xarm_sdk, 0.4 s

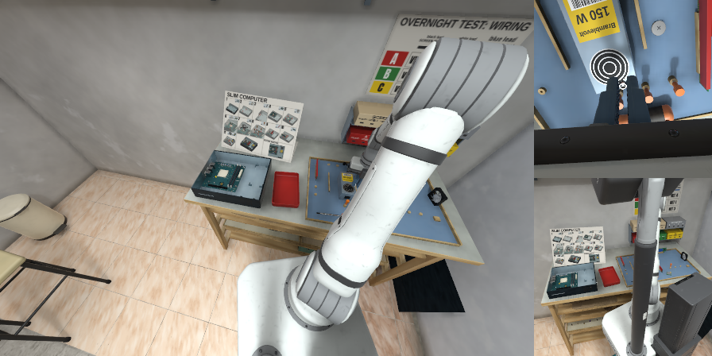R 412 -285 954, -1 0 -100, -47 -88 0, 8. Base. Camera 0 141 1536, 64 -8 -76, -12 -99 0
arm.set_servo_cartesian([412.3, -284.8, 953.6, 179.8, 0.5, -28.3])
arm.set_gripper_position(62)
base.move(0.0, 0.0, 0.0)

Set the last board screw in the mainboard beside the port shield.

arm.set_servo_cartesian([455.9, -192.2, 953.9, 180.1, 0.3, -11.4])
arm.set_gripper_position(3)
